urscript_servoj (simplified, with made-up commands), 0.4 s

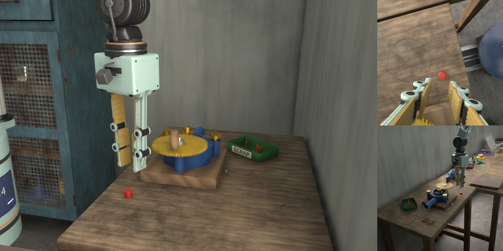R joints 6 24 130 1 27 106, 581 -52 99, 0 1 -100, -92 39 1, 38. Torso joints 30. Base. Camera 877 -734 407, -22 93 -30, 97 23 1
servoj([0.1012, 0.4103, 2.2603, 0.0243, 0.4736, 1.8497])
rq_move(200)
set_torso([0.030])
set_base([0.000, 0.000, 0.0000])

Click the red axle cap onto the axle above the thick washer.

servoj([0.1133, 0.4729, 2.3072, 0.0026, 0.3612, 1.8570])
set_base([0.000, 0.000, 0.0001])
